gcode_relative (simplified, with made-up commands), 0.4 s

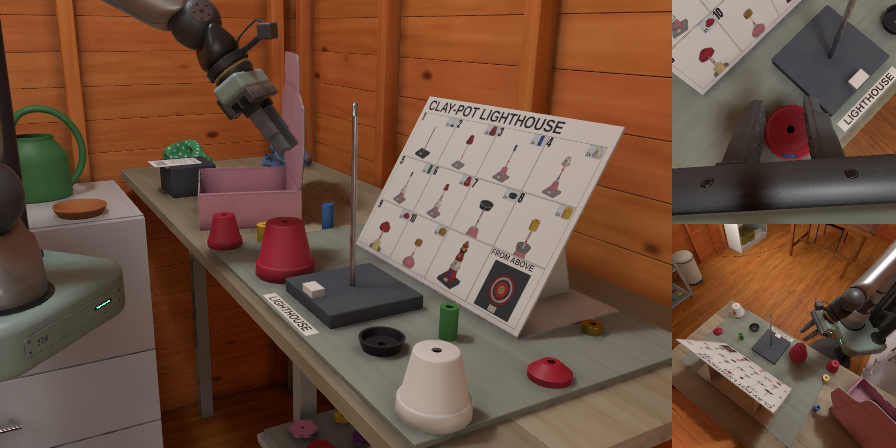R 443 200 222, 61 6 -79, 10 -100 0, 31. Base. Camera 838 -708 392, -31 91 -29, 95 33 1

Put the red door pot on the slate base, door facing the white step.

G91 G1 X-42.3 Y15.4 Z-51.3 A0.0 B0.0 C-18.7 S92.2
